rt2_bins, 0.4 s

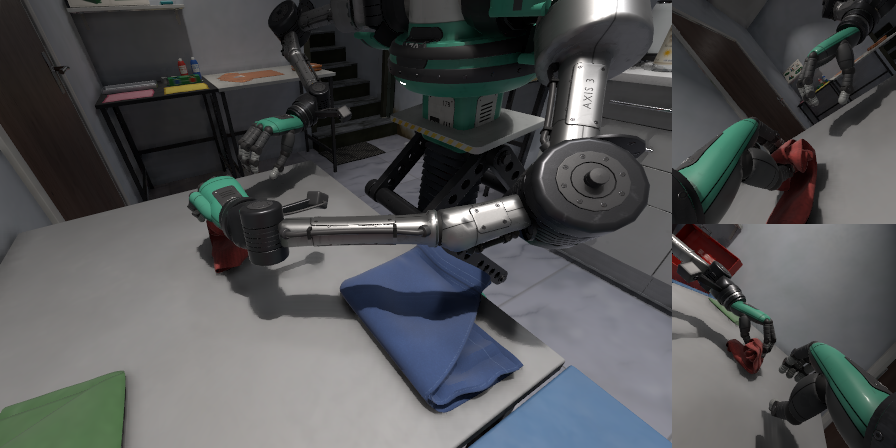R 422 -88 225, 53 22 -82, 76 31 58, 41, tips 14 19 124, 21 74 125, 4 74 125, -13 75 122, -27 77 110. L 523 4 197, 15 -64 -75, -16 74 -66, 7, tips 16 -36 124, 21 -59 126, 3 -58 126, -13 -51 121, -28 -53 109. Base. Camera 540 515 487, -34 -75 -57, -89 45 -5

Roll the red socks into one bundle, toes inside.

0 128 128 128 128 128 128 147 128 128 128 128 128 128 128 128 128 128 128 128 128 128 128 132 114 114 128 128 128 254 128 128 128 128 128 128 128 128 128 128 128 128 128 128 128 128 128 128
